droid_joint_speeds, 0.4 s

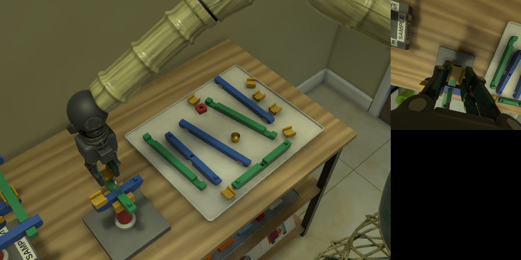R joints 118 -7 36 70 -35 -56 76, 850 143 219, 1 0 -100, -52 -86 -1, 31. Torso joints 705. Base. Camera 420 650 1147, 22 -59 -78, -94 -34 0

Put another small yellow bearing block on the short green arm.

[0.01, 0.01, 0.01, 0.01, -0.01, -0.01, 0.01, 0.80, -0.001, 0.000, 0.000, 0.000]
